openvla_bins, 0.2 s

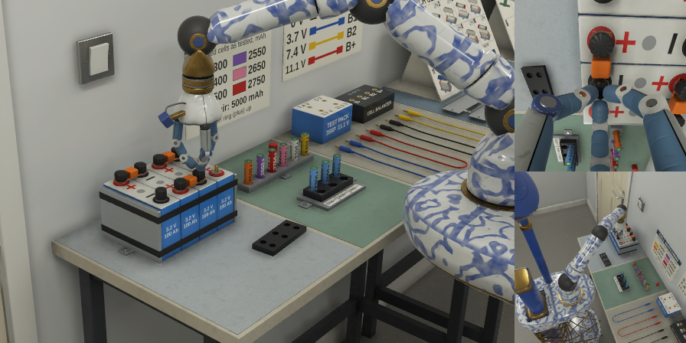R -114 -19 1668, -2 90 43, -38 -40 83, 7, tips 0 -11 147, 10 6 147, -10 5 147. Base. Camera 853, 2 -90 -43

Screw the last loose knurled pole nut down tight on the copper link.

128 128 128 130 53 93 11 128 128 128 128 128 128 128 128 128 128 128 128
